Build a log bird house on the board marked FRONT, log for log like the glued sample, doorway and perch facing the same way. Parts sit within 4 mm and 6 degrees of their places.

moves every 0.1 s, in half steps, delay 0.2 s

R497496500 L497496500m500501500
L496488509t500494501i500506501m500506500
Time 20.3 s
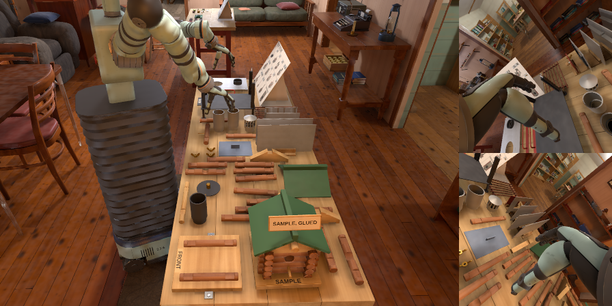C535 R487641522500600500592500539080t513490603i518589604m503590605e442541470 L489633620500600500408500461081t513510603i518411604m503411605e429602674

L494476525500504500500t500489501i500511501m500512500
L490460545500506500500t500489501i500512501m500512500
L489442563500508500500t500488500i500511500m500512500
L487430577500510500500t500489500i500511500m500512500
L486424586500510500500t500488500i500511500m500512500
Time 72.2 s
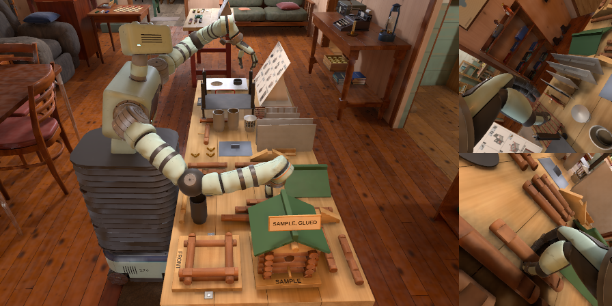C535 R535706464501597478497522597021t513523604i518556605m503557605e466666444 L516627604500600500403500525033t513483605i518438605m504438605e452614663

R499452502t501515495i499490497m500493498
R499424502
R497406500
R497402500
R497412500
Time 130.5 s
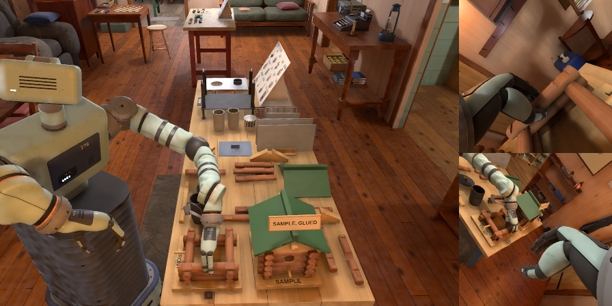C535 R436627349500600500596500528032t513517604i517562605m503562605e346607328 L484692384502597477498523597020t512476604i517443605m503443605e467663488

L498488503t500502500i500498500m500498500
L499476504t500502500i500498500m500497500
L500460510t500502500i500497500
L502452521i500499500
L511460557498500499500t500503500
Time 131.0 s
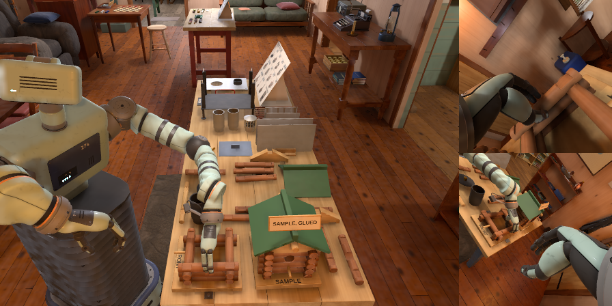C535 R436627349500600500596500528032t513517604i517562605m503562605e346607328 L484689384502597477498523597026t512479604i517441605m503440605e468662488

L520476596498500496500
L526490619i501500500
L527500627500500497500
L527506627
L527506627500500497500
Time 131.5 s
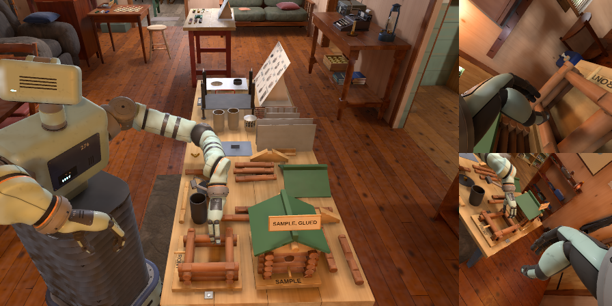C535 R436627350500600500596500528032t513517604i517562605m503562605e346607328 L489683409505597475498525597029t512482604i518440605m503439605e470659512

L528508626
L528510626501500498500
L527510627500500497500
L527510627500500497500
L527512627500498497500i500499500
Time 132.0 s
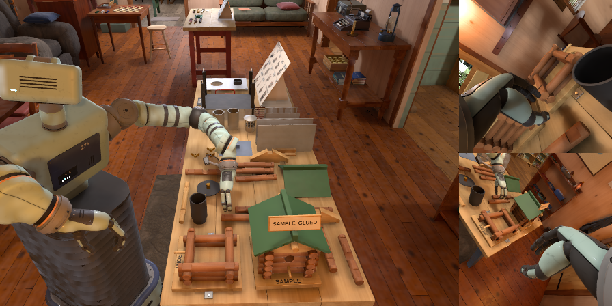C535 R436627350500600500596500528032t513517604i517562605m503562605e346607328 L496685440508596475499526597030t512482604i518440605m503439605e463657536

L528512626500498497500
L528512626501500496500
L528514626
L525516626501498498500
L525516626500498497500
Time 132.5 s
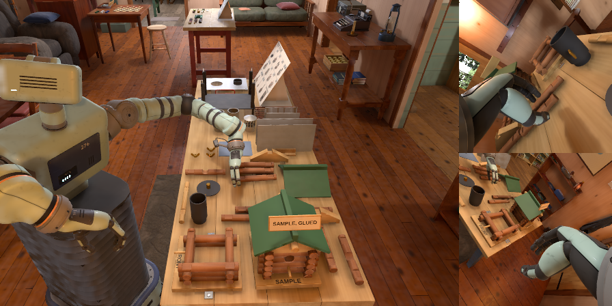C535 R436627350500600500596500528032t513517604i517562605m503562605e346607328 L504688474511596474499527596030t512482604i518439605m503439605e450652556

L527516627501500496500
L528516623501500496500
L525516613e487528501
L520518603501498498500e493540493
L514520576501498498500e500530490
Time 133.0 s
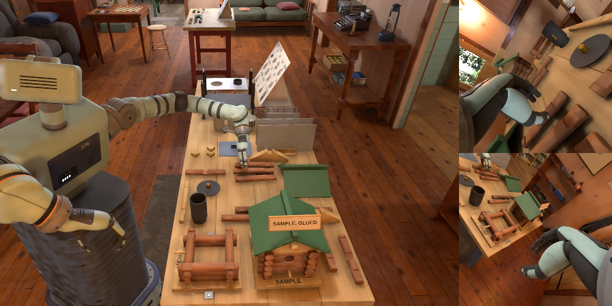C535 R436627350500600500596500528032t513517604i517562605m503562605e347607328 L512693507514595473500528596030t512482604i518439605m503439605e440653565

L508518547
L503510524
hold
L497496500501500498500
L497496500
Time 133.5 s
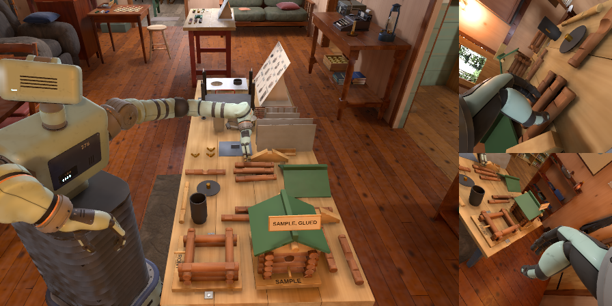C535 R437627350500600500596500528032t513517604i517562605m503562605e347607328 L516697522515595473499528596030t512482604i518439605m503439605e439659563

hold
hold
hold
L497496498
hold
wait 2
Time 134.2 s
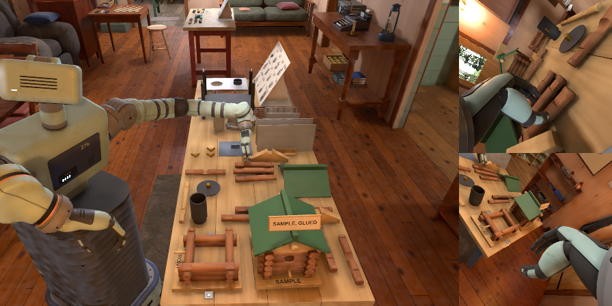C535 R436627350500600500596500528032t513517604i517562605m503562605e347607328 L515697522516595473499528596030t512482604i518439605m503439605e439659563

L498504499
L497512498500498500500
L495520497
L496524495
L499520494
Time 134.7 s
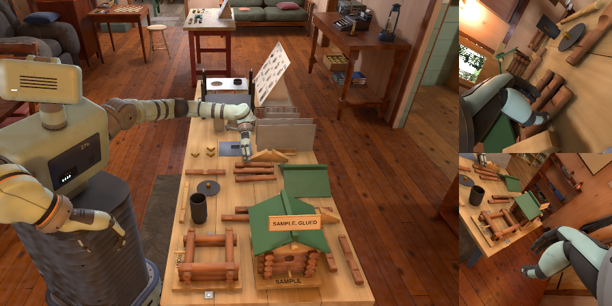C535 R436627350500600500596500528032t513517604i517562605m503562605e347607328 L515700521516595473498528596030t512482604i518439605m503439605e439660563

L498516496
L497510498
L497504498
L498500499
hold
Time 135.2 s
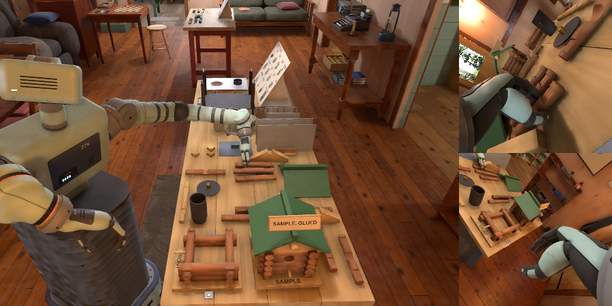C535 R437627350500600500596500528032t513517604i517562605m503562605e347607328 L515705521516595473498528596030t512482604i518439605m503439605e439663562

hold
Lt501498500i500502500m500503500
L498500499t501496500i500504500m500505500
hold
Lt500496500i500504500m500504500
Lt500496500i500504500
Lt501490498i499506499m500504499
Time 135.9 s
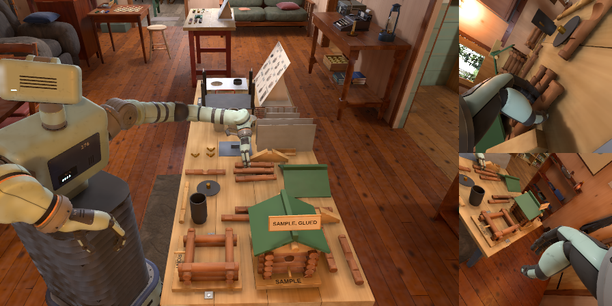C535 R436627350500600500596500528032t513517604i517562605m503562605e347607328 L515706520516595473498527596024t513479604i518442605m503443605e439664561

Lt502477492i499513496m501508497
Lt504471488i499517494m501510496
L497498500t503475490i499515494
Lt502478492i500514495
Lt501486496i500510497m500508498
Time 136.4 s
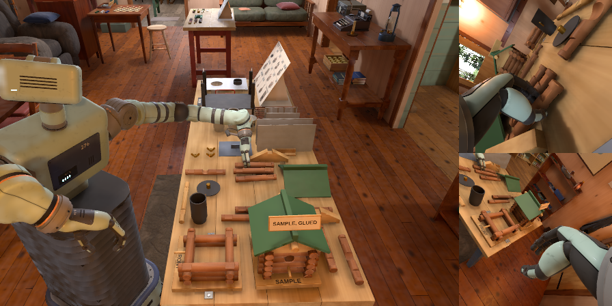C535 R436627350500600500596500528032t513517604i517562605m503562605e347607328 L515706520516595473498528596019t513476604i518444605m504444605e439664561

Lt501487497i500509498m500507498
L497494500i499508498
L497474505
L497448505t501489497i500506498m500505498
L492420494t501491498i500504499m500504499
